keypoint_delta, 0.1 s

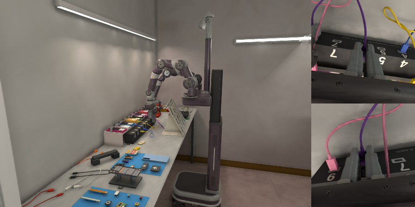R -22 555 1877, 6 100 -2, -29 0 -96, 14. L -54 478 1755, 1 100 0, -29 0 -96, 10. Base. Camera 1408, 0 20 98, 100 1 0

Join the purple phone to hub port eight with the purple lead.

R500499501489499488498499516 L501499500503501509497501490 B500500500
